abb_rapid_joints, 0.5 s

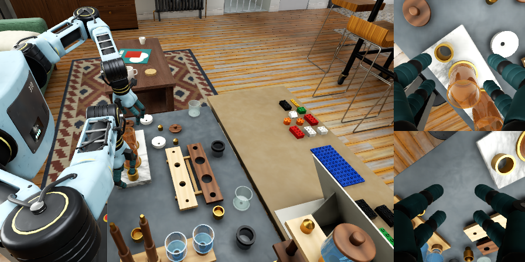R joints 106 47 -105 137 95 -80 28, 313 -120 151, 0 0 -100, 50 87 0, 35, tips 19 -26 131, 19 25 131, -19 26 131, -19 -25 131. L joints 109 53 -111 135 -92 84 47, 351 178 140, 7 12 -99, 83 -55 0, 63, tips 19 40 130, 19 -40 131, -19 -39 131, -19 39 131. Torso joints 583. Base. Camera 408 -603 731, 20 72 -67, 97 -25 2
T_ROB_R: MoveAbsJ [106.0,47.3,-104.8,137.0,94.9,-80.0,27.6], vmax, fine, tool0;
T_ROB_R: g_MoveTo 35.1;
T_ROB_R: Set_thumb [18.9,-25.9,131.4];
T_ROB_R: Set_index [18.6,25.5,130.8];
T_ROB_R: Set_middle [-18.6,25.9,131.1];
T_ROB_R: Set_ring [-18.6,-25.4,130.9];
T_ROB_L: MoveAbsJ [108.6,53.1,-111.2,134.8,-91.9,83.9,46.7], vmax, fine, tool0;
T_ROB_L: g_MoveTo 63.2;
T_ROB_L: Set_thumb [18.8,39.9,130.4];
T_ROB_L: Set_index [18.6,-39.5,130.9];
T_ROB_L: Set_middle [-18.6,-39.3,130.7];
T_ROB_L: Set_ring [-18.6,39.4,130.5];
Set_torso [582.8];
Set_base [0.0,0.0,0.0];

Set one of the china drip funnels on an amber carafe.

T_ROB_R: MoveAbsJ [106.2,47.3,-104.5,136.9,95.4,-80.3,27.5], vmax, fine, tool0;
T_ROB_R: g_MoveTo 35.4;
T_ROB_R: Set_thumb [18.8,-25.2,130.6];
T_ROB_R: Set_index [18.6,26.0,130.8];
T_ROB_R: Set_middle [-18.6,26.0,130.7];
T_ROB_R: Set_ring [-18.6,-25.9,130.9];
T_ROB_L: MoveAbsJ [107.9,71.1,-118.5,123.2,-94.1,77.9,10.2], vmax, fine, tool0;
T_ROB_L: g_MoveTo 64.6;
T_ROB_L: Set_thumb [18.8,40.7,130.4];
T_ROB_L: Set_index [18.6,-40.8,130.8];
T_ROB_L: Set_middle [-18.6,-40.5,130.6];
T_ROB_L: Set_ring [-18.6,40.6,130.5];
Set_torso [580.6];
